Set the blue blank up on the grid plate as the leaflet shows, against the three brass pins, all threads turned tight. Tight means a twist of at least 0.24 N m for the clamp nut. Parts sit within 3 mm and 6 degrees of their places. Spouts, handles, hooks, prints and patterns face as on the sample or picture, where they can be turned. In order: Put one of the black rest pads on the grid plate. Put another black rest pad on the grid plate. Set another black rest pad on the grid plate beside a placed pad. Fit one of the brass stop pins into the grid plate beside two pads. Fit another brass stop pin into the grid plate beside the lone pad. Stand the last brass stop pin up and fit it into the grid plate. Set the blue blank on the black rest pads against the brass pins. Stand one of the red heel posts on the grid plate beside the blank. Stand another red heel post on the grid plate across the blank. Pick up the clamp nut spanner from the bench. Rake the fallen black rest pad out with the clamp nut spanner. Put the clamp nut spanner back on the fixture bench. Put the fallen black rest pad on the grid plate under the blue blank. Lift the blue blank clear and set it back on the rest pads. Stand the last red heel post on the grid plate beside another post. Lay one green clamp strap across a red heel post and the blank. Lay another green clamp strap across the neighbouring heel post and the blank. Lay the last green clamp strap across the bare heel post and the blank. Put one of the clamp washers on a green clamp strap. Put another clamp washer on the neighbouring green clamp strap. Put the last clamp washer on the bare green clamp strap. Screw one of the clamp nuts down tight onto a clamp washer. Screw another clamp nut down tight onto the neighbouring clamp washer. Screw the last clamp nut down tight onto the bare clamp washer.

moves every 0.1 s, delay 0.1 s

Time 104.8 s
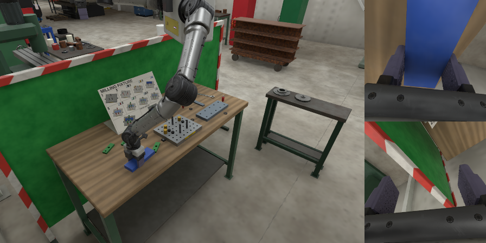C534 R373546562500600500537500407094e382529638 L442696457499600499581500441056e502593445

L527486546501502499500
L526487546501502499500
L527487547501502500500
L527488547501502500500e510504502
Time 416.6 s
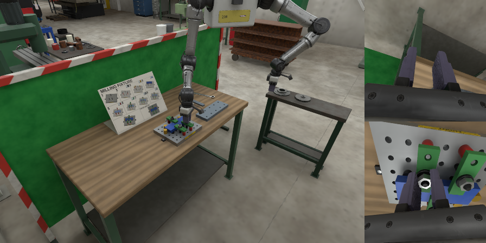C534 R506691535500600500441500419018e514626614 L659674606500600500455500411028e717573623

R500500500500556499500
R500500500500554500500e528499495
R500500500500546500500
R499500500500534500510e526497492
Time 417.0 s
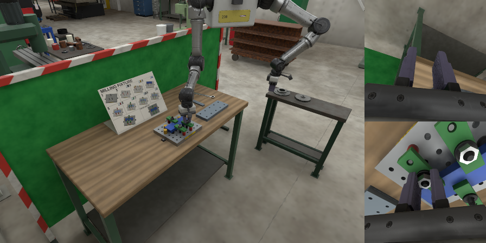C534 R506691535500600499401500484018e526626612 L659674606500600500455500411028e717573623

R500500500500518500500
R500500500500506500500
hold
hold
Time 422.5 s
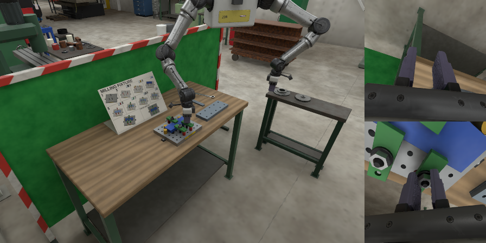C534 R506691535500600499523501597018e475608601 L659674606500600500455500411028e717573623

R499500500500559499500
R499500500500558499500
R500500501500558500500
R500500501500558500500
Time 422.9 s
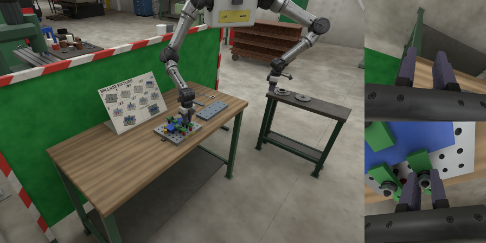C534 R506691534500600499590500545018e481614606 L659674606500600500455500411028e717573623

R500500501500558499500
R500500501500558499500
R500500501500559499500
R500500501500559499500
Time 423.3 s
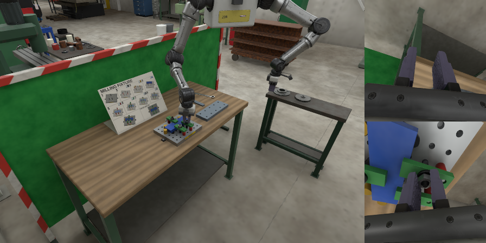C534 R506691534500600499592500460018e490620611 L659674606500600500455500411028e717573623

R500500500500558499500
R500500500500558499500
R500500500500558499500
R500500500500558499500
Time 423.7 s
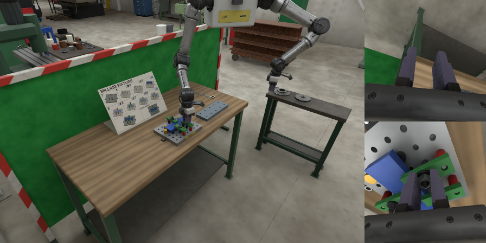C534 R506691535500600499528499404018e503624614 L659674606500600500455500411028e717573623

R500500500500559499500
R500500500500559499500
R500500500500556500500
R500500500500546500500
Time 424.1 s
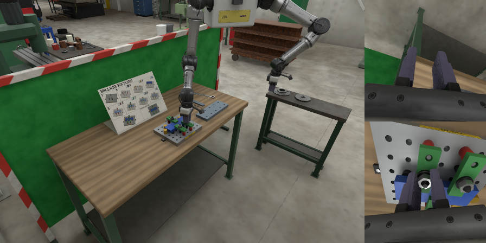C534 R506691535500600499444500417018e518626613 L659674606500600500455500411028e717573623

R500500500500535500510
R500500500500519500500
R500500500500507500500
hold
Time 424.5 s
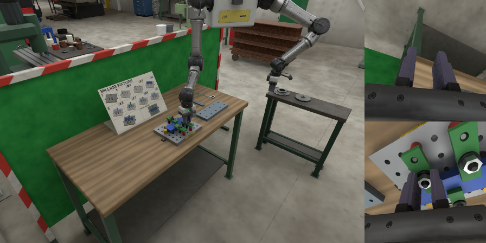C534 R506691535500600499414500449022e523626612 L659674606500600500455500411028e717573623

hold
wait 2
R500500500
hold
hold
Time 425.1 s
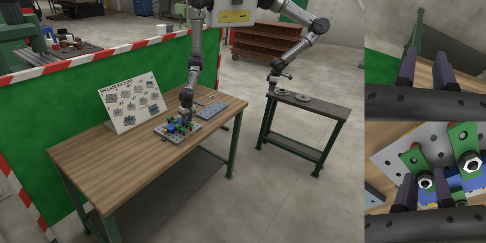C534 R506692535500600499414500449028e524626612 L659674606500600500455500411028e717573623

R500500500500489500500
R500500500500477500500e484500503
R499500500500467500500
R499500500500459500500
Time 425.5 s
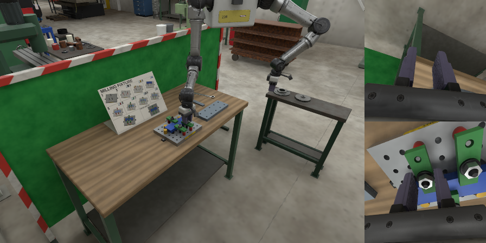C534 R506691535500600499433500426028e518626613 L659674606500600500455500411028e717573623

R500500500500455500500
R500500500500456500500
R500500500500464500500
R500500500500473500472
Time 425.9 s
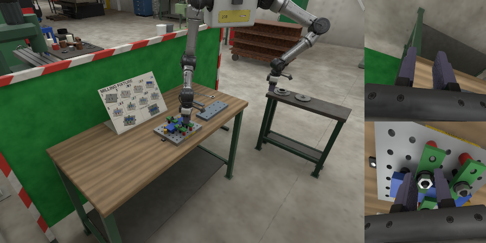C534 R506692535500600500489499401028e509625614 L659674606500600500455500411028e717573623

R500500500500485500500
hold
hold
R500500500500500499500
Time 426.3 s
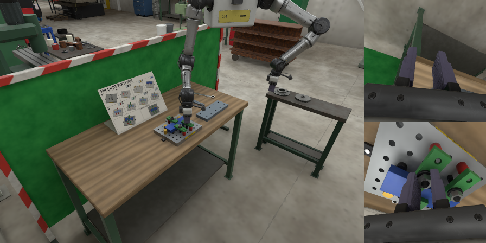C534 R506692535500600499503499400018e507625614 L659674606500600500455500411028e717573623

hold
hold
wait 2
R500500500500510500500
R500500500500520500500e508501501
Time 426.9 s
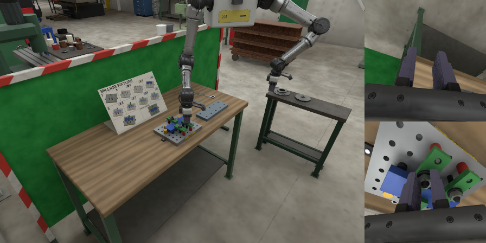C534 R506692535500600499501499400018e507625614 L659674606500600500455500411028e717573623

R500500500500530500500
R500500500500535500500
R500500500500532500500
R500500500500527500500
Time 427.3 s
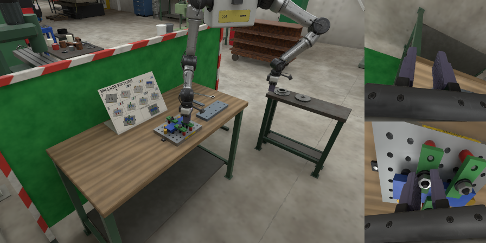C534 R506692535500600499457499410018e514626614 L659674606500600500455500411028e717573623

R500500500500525500500
R500500500500527499500
R500500500500528499500
R500500500500527500500e512500498
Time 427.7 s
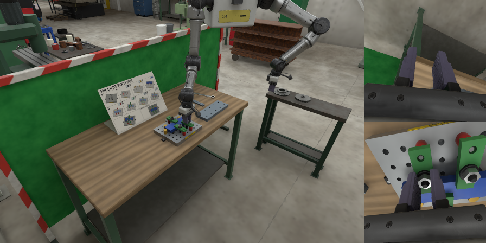C534 R506692535501600499426500432019e521626613 L659674606500600500455500411028e717573623

R500500500500518501500
hold
hold
R500500500500501500510
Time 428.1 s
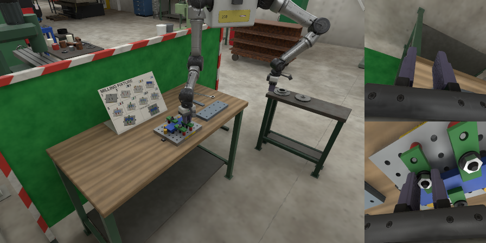C534 R506692535500600499414500448020e523626613 L659674606500600500455500411028e717573623

R500500500500501500509
hold
hold
hold
hold
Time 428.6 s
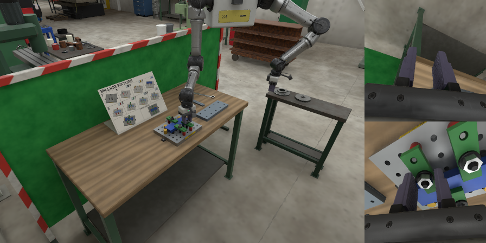C534 R506692535500600499414500449029e523626613 L659674606500600500455500411028e717573623

hold
hold
R499493500
R498487502500499500506
R495484506500493500500
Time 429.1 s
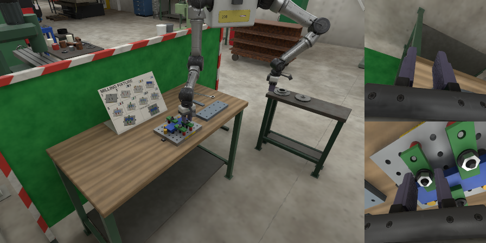C534 R505689535500600499414499448029e523626613 L659674606500600500455500411028e717573623

R491485510500485500500
R488490511500473500500
R487495510501464500500
R487498511501460500500
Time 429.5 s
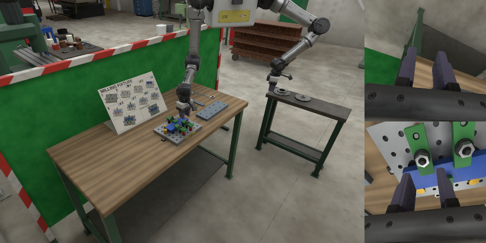C534 R501684539500600499439500421035e515627619 L659674606500600500455500411028e717573623

R486499512500459500500e462497515
R485501514500459500500
R484502515500459500500
R484502515500460499500
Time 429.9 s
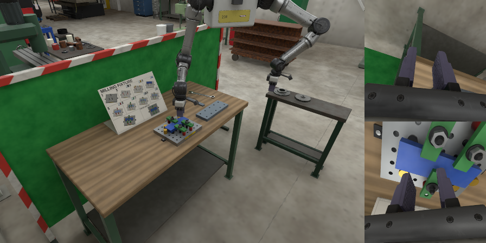C534 R495684545500600499496499400035e499625626 L659674606500600500455500411028e717573623

R484502515500460499500
R484501514500459500500
R484501514500459500500
R483502514500460500500
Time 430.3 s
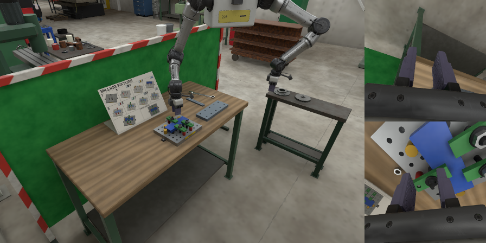C534 R488685551500600500554500416035e484620631 L659674606500600500455500411028e717573623

R484502515500459500500
R485502514500459500500
R485503514500460500500
R486504513500459500500
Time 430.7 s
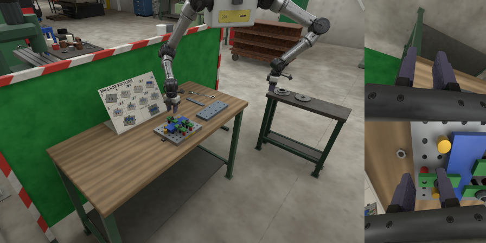C534 R481686557500600500593500463035e470612634 L659674606500600500455500411028e717573623

R487505512500459500500
R488507510500460500500
R489509509500460500500
R489512510500464500500
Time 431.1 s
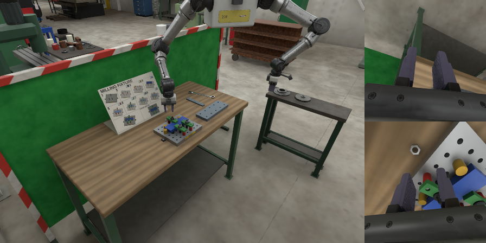C534 R476689562500600500597500523035e460604633 L659674606500600500455500411028e717573623

R489516511500471500500
R490526510500484500500
R491534508500495500500
R495530505
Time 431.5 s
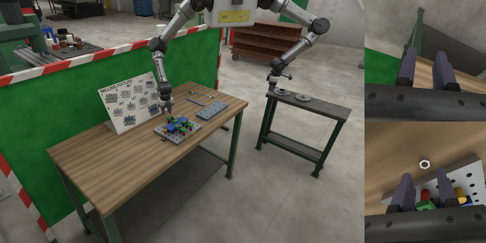C534 R471700566500600500588500548035e460604631 L659674606500600500455500411028e717573623

R498519502
R500508499
hold
R500500500
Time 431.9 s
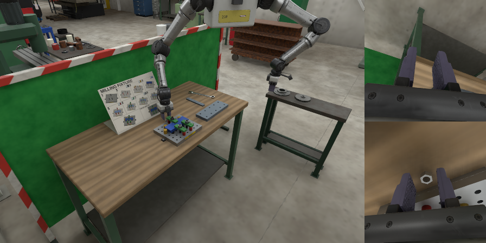C534 R471705567500600500588500548035e463607629 L659674606500600500455500411028e717573623

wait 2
R500502500
R500505500
R500509500
R500511500
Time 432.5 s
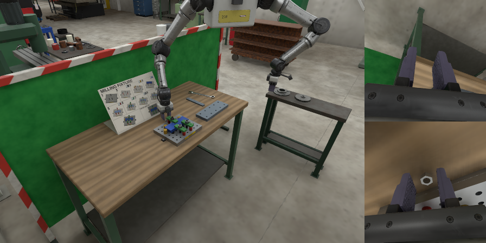C534 R471707567500600500588500548035e464608629 L659674606500600500455500411028e717573623

R500510500
R500507500
R500503500
hold
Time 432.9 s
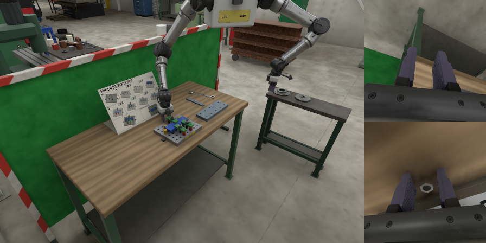C534 R471710567500600500588500548035e466609627 L659674606500600500455500411028e717573623

R500500500500500501465
hold
R500500500500500500500
hold
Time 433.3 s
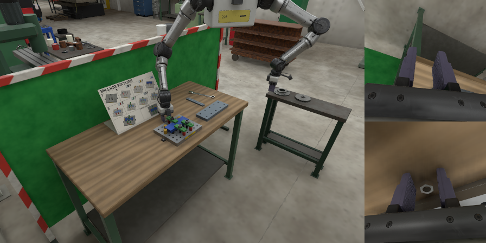C534 R471710567499600500588500548035e467609627 L659674606500600500455500411028e717573623

hold
hold
hold
hold
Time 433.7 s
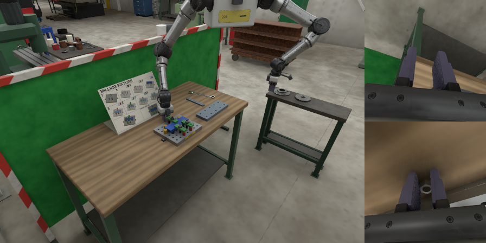C534 R471710567500600500588500548018e466609627 L659674606500600500455500411028e717573623

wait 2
R500494500
R501487499
R500476498
R501467497
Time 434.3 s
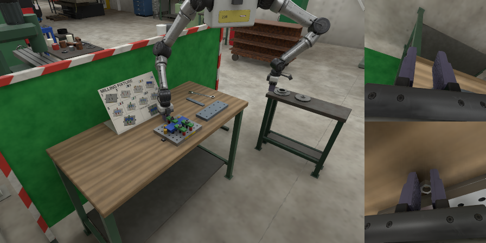C534 R471706567500600500588500548018e463607629 L659674606500600500455500411028e717573623

R503465493500496500500
R505468489500490500500
R505475488500478499500
R505482488500468499500
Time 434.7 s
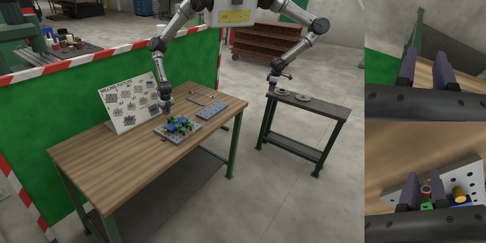C534 R472692563499600500582501557018e455600629 L659674606500600500455500411028e717573623

R505486487500463500500
R507489485500463500500
R507491483500463500500
R507492482500463500500
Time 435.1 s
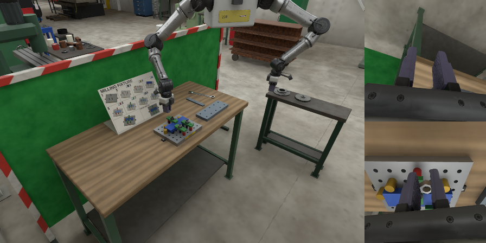C534 R475686557500600500540500592018e452595621 L659674606500600500455500411028e717573623

R507493482500463500500
R507494482500462500500
R507495483500462500500
R507497484500464500500
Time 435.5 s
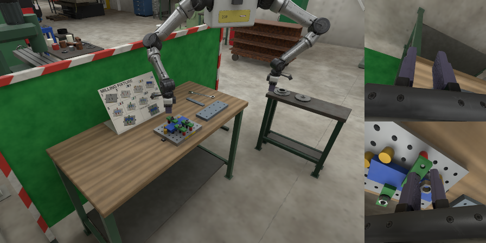C534 R478683549500600500484500599018e452592612 L659674606500600500455500411028e717573623

R506501486500470500500
R505505489500478500500
R503509493499488500500
R502510497
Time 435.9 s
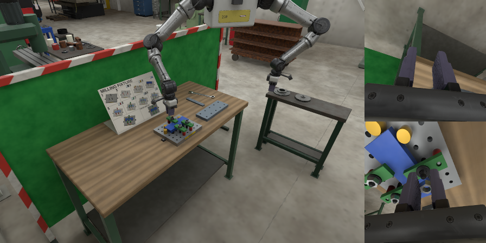C534 R480684544500600500447500585018e455594607 L659674606500600500455500411028e717573623

R501507499
hold
hold
hold
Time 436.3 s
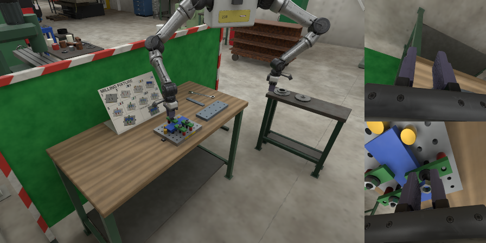C534 R480687543500600499446501584018e456595607 L659674606500600500455500411028e717573623

R500500501501500500500
R499501501
R499503500
R500504500
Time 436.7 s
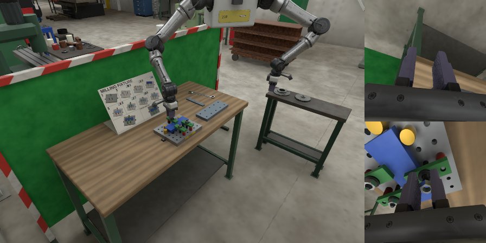C534 R480688544500600500446500584018e456595607 L659674606500600500455500411028e717573623

R500504500
R500504500
R500504500
R500504500
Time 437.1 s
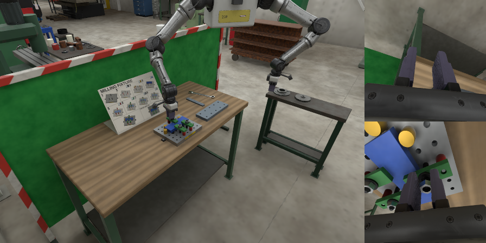C534 R480689543500600500446500584018e457596606 L659674606500600500455500411028e717573623

R500503500
hold
hold
R499501502500512500500
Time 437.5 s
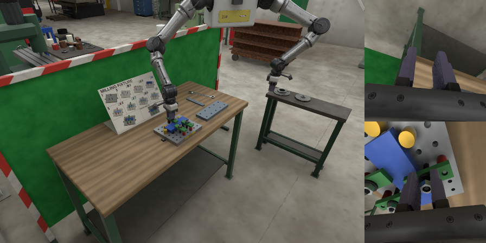C534 R480690543500600500446500584018e458596606 L659674606500600500455500411028e717573623

R498501503500527500500
R498501504500541500500
R499501505500551500500
R500501506500556500500e508513516
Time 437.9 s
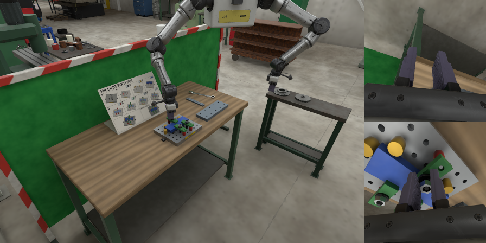C534 R480690545500600500499500600018e459599610 L659674606500600500455500411028e717573623

R501501506500557499500e510515517
R502501505500556499500
R503501505500556499500
R504501504500557499500
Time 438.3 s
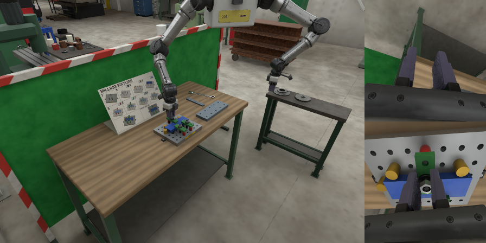C534 R481690547500600499574500568018e463605617 L659674606500600500455500411028e717573623

R505501503500557499500
R505501502500557499500
R505501501500556499500
R505501499500556499500
